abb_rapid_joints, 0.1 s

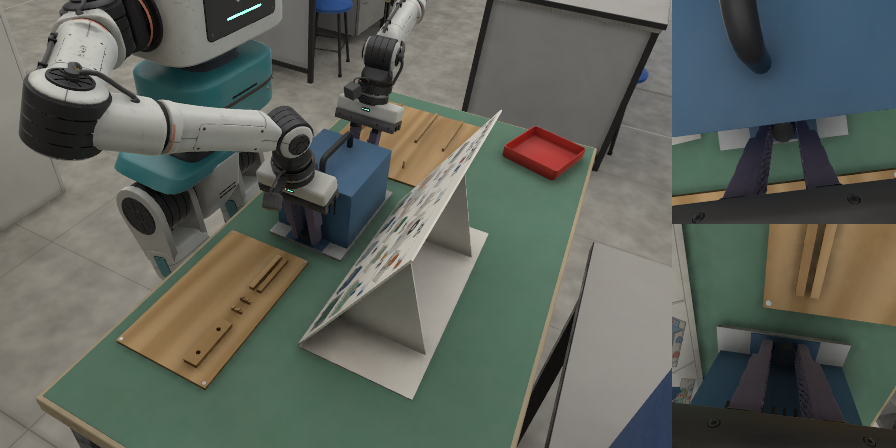R joints 99 50 -117 119 -88 57 -27, 383 -150 22, -1 26 -97, -100 -3 0, 27. L joints 79 38 -93 117 80 -70 -8, 375 61 23, 1 -26 -97, -100 -4 0, 27. Torso joints 386. Base. Camera 770 -786 686, -35 68 -65, 87 50 5
T_ROB_R: MoveAbsJ [98.7,50.3,-116.7,118.6,-87.5,56.5,-27.3], vmax, fine, tool0;
T_ROB_R: g_MoveTo 27.0;
T_ROB_L: MoveAbsJ [78.7,38.5,-93.2,117.4,79.6,-70.2,-8.5], vmax, fine, tool0;
T_ROB_L: g_MoveTo 27.0;
Set_torso [385.8];
Set_base [0.0,0.0,0.0];

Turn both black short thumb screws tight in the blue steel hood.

T_ROB_R: MoveAbsJ [99.7,53.1,-118.3,120.4,-88.2,55.8,-28.1], vmax, fine, tool0;
T_ROB_L: MoveAbsJ [78.5,40.4,-93.0,116.7,80.6,-69.8,-11.4], vmax, fine, tool0;
Set_torso [387.0];
Set_base [-0.1,0.0,0.0];
